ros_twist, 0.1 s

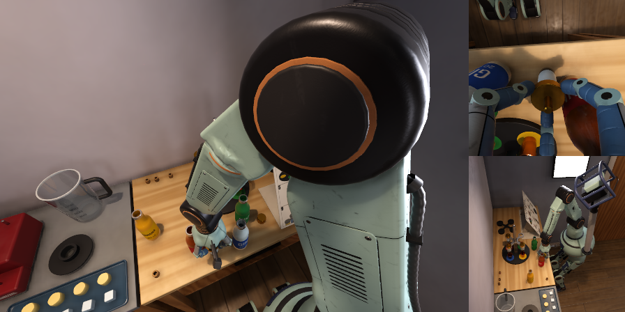R 263 164 82, 0 0 -100, 56 83 0, 39, tips 0 -26 147, 25 14 147, -25 15 147. Base. Camera 45 179 712, 63 -26 -73, -39 -92 0

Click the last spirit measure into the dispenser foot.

twist: {linear: {x: 0.000, y: 0.000, z: 0.010}, angular: {x: 0.00, y: 0.00, z: 0.00}}
gripper: {position: 0.022}
thumb: {thumb_x: 0.000, thumb_y: 0.034, thumb_z: -0.019}
index: {index_x: -0.042, index_y: -0.021, index_z: -0.025}
middle: {middle_x: 0.042, middle_y: -0.027, middle_z: -0.026}
cmd_vel: {linear: {x: 0.000, y: 0.000}, angular: {z: 0.00}}
